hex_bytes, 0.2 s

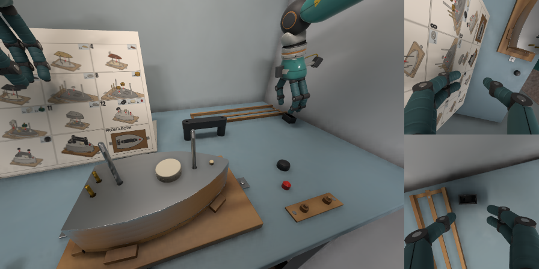R 294 157 448, 24 97 3, 10 0 -100, 56, tips 0 -37 145, 12 36 147, -12 35 146. L -291 34 242, 0 100 0, 49 0 -87, 40, tips 0 30 146, 12 -27 146, -12 -28 147. Base. Head -8 32. Camera 225, 0 53 85, 100 0 0

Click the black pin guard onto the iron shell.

8008008008008008008DC800800800800800800800800800800800800800800800ADC80080080080080080080080080080684C7A2800800
